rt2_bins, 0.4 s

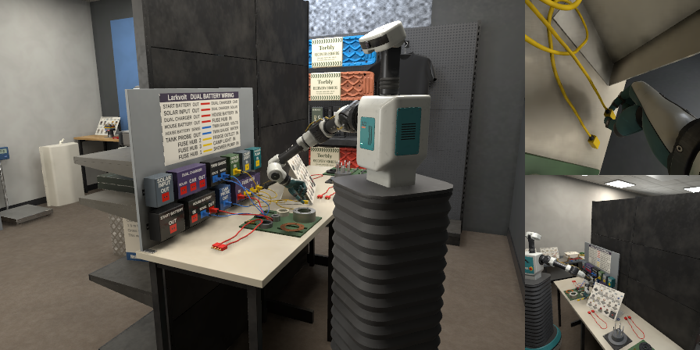R 37 -613 898, -43 45 -78, -72 -69 0, 4, tips 16 34 123, 16 60 124, 7 45 62, -10 43 56, -22 42 51. Base. Camera 804 1132 1453, -29 -93 -21, -95 31 -2

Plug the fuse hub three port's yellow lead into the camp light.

0 127 128 131 128 128 130 255 128 128 128 128 128 128 128 128 128 128 128 128 128 128 128 128 128 128
